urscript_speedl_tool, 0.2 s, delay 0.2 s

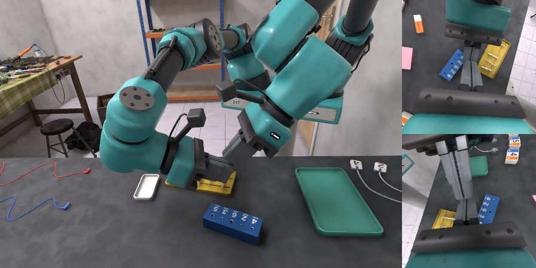R 24 300 368, 91 42 4, 4 0 -100, 1. L 44 264 368, -64 77 -2, -4 -1 100, 1. Camera 412, -3 50 86, 100 7 0

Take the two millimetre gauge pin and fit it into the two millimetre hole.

speedl(in_tool([-0.003, 0.000, 0.001, 0.00, 0.00, 0.00]), a=5) # right
rq_move(221) # right
speedl(in_tool([0.000, 0.000, 0.000, 0.00, 0.00, 0.00]), a=5) # left
rq_move(254) # left
